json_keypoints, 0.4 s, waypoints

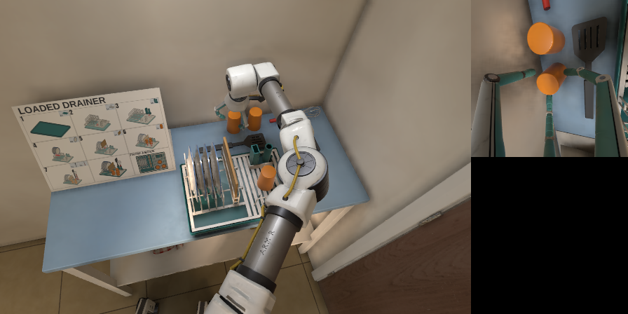R 809 -238 72, 34 3 -94, -86 43 -29, 69, tips 0 -41 199, 36 21 200, -35 20 199. Base. Camera 100 -231 899, 54 -2 -84, 4 -100 5
{"arm": {"points": [768.6, -241.6, 184.6, 847.2, -256.9, 84.7, 771.0, -219.0, 58.6], "thumb": [0.0, -40.8, 199.2], "index": [35.5, 20.9, 199.6], "middle": [-35.5, 20.2, 199.5]}, "base": [0.0, 0.0, 0.000]}

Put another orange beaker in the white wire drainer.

{"arm": {"points": [768.2, -241.7, 180.0, 845.6, -256.4, 79.7, 771.8, -219.8, 54.4], "thumb": [0.0, -38.8, 199.2], "index": [33.5, 18.9, 199.6], "middle": [-32.5, 19.2, 199.5]}, "base": [-0.1, 0.0, 0.000]}
